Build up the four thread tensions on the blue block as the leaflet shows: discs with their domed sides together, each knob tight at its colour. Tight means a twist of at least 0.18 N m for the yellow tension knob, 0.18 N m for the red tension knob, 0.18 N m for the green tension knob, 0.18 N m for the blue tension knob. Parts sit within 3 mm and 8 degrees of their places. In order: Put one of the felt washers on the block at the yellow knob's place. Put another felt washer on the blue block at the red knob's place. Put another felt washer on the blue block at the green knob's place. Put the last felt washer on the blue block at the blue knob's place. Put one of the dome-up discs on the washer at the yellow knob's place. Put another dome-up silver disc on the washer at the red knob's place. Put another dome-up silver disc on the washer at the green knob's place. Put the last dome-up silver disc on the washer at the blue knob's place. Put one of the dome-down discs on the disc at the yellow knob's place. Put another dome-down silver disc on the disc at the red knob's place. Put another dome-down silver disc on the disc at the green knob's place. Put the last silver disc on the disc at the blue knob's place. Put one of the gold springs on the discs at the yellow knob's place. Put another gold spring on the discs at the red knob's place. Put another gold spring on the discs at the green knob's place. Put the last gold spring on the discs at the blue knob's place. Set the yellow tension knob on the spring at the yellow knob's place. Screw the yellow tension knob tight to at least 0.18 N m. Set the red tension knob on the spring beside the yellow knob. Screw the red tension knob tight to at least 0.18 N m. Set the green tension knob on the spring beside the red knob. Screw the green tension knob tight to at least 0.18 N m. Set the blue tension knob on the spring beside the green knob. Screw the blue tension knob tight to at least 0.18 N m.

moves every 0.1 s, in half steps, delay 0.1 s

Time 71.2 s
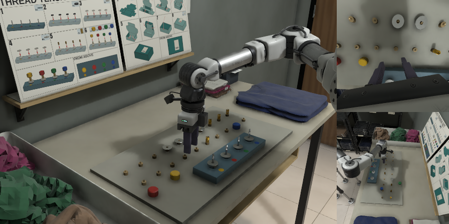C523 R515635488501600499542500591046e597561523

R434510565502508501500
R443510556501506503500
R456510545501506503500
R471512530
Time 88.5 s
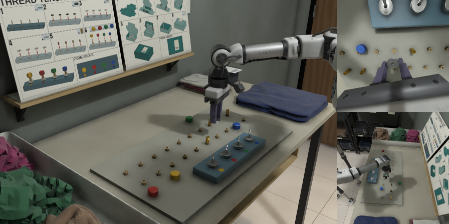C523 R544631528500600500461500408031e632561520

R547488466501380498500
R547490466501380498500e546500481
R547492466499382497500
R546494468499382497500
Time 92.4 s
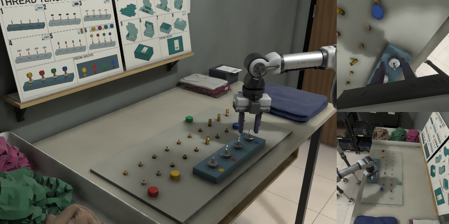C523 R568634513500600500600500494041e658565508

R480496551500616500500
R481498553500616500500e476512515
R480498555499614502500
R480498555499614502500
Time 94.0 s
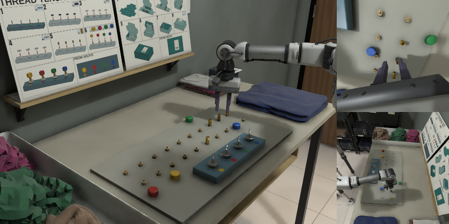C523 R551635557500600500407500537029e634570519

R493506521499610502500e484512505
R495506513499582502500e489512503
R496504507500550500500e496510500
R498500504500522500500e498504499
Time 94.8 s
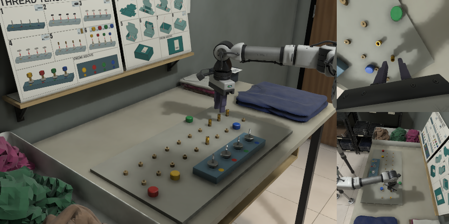C523 R550636561500600500458500591029e631572520

R501522498
R500530500
R500530500
R500522500
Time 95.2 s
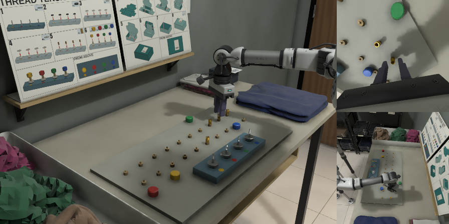C523 R550641561500600500458500591029e631574520

R500514500500500500481
R500508500
hold
hold
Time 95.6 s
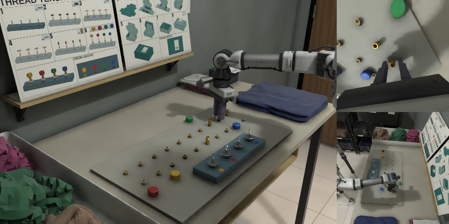C523 R550644561500600500458500591029e630576520

hold
hold
R500500500500500500497
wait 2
R500492500500478500500
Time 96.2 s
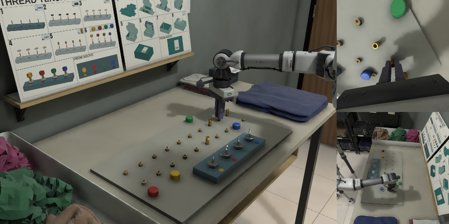C523 R550644561500600500458500591011e631576520

R501482498500452500500
R498476486500424500500
R495476470501400498500
R490478450503388499500
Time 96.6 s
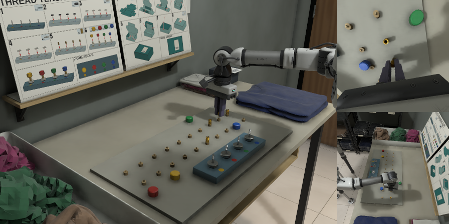C523 R550640559500600500424500565011e631574520

R488482433500384500500
R487484426500384500500
R486484423501386498500e510492498
R484484422501386498500
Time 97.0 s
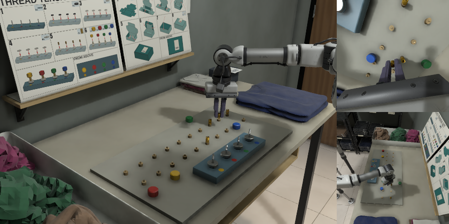C523 R547635542500600501403500474011e635569519

R486484423500384500500
R487484421498384499500
R487488421499386497500
R484488422500386500500
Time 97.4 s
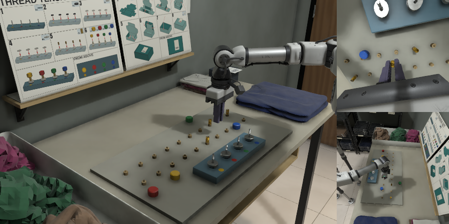C523 R544632527500600500448500415011e635568519

R484488422500386500500
R486488423500386500500
R487488421500386500500
R487488421501386498500e474496507
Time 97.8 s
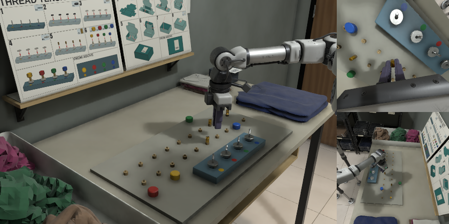C523 R541630511500600500530501405011e632565520

R487488421501386498500e467500507
R484490422498384499500
R484494422498384499500
R485492420500386500500
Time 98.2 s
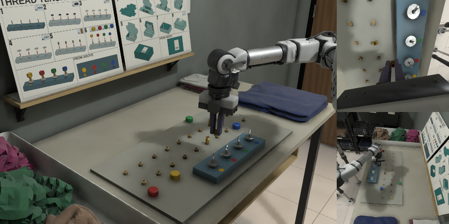C523 R538627491500600500596500472011e623564522

R487492421500386500500
R486494427501386498500e449502507
R487498434501386498500
R490502445500386500500
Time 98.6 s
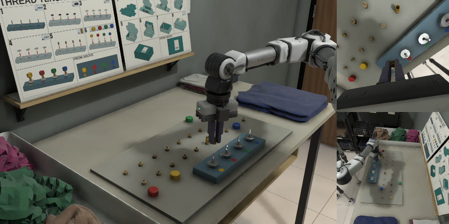C523 R535626475500600500584500554011e612564523

R495504459500390500500
R496506473500418500500
R497508485500452500500
R498506495500478500500
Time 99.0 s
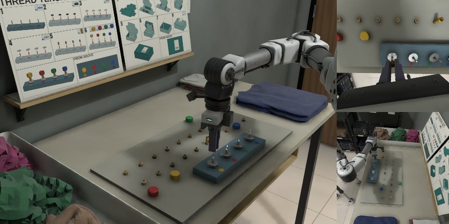C523 R534627469500600500538500593011e607564523

hold
hold
R500502500
R500508500
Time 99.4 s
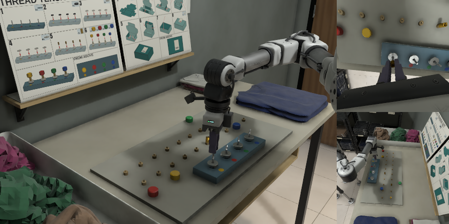C523 R534628469500600500535500594011e607564523

R500514500
R500518500
R500524500
R500528500
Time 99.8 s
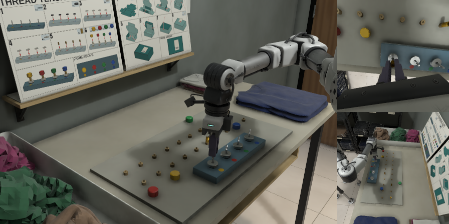C523 R534632469500600500535500594011e607566523

R500524500
R500518500500500500510
R500512500
R500506500
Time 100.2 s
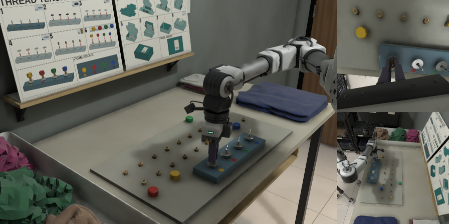C523 R534636469500600500535500594011e606568523

hold
hold
hold
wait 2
R500482500500502500500e502498501
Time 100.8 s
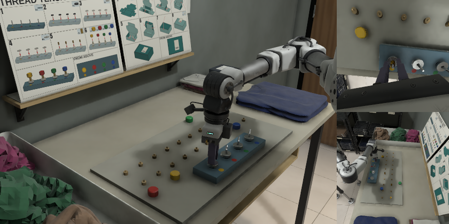C523 R534636469500600500535500594021e606568523

R501464503500506500500e504492500
R501446512500508500500
R500440525500512500508
R502458557500514500500
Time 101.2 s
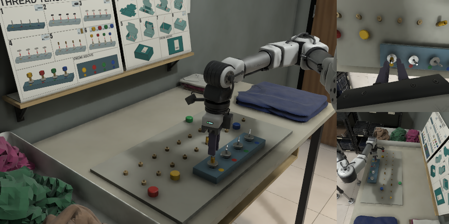C523 R534627470500600500539500592021e608566523

R501482589500512500500
R500504604500512500500
R502520605500514500500
R503532603500514500500
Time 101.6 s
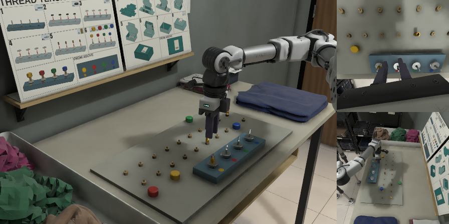C523 R534625492500600500549501587029e620564522

R503538598501512498500
R501538584501512498500
R500534568502512501500
R499526545502510501500
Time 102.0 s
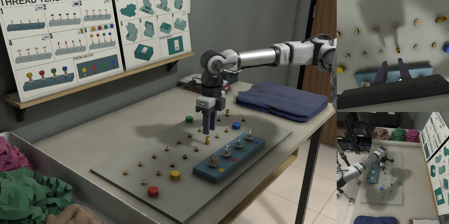C523 R535633510500600500557500582029e624568522

R501518523
R499510511
hold
R500500500
